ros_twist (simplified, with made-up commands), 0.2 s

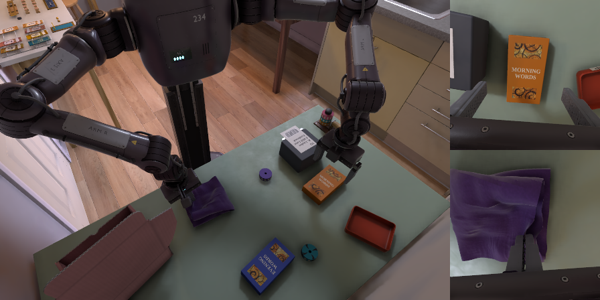R 394 -137 27, -2 19 -98, 13 -97 -19, 2. L 523 303 111, 0 0 -100, 96 27 0, 107. Base. Camera 847 -184 805, -59 23 -77, 40 92 -3

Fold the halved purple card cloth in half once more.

right_twist: {linear: {x: -0.006, y: -0.039, z: 0.004}, angular: {x: 0.29, y: 0.00, z: 0.00}}
right_gripper: {position: 0.005}
left_twist: {linear: {x: 0.000, y: 0.000, z: 0.000}, angular: {x: 0.00, y: 0.00, z: 0.00}}
left_gripper: {position: 0.107}
cmd_vel: {linear: {x: 0.000, y: 0.000}, angular: {z: 0.00}}
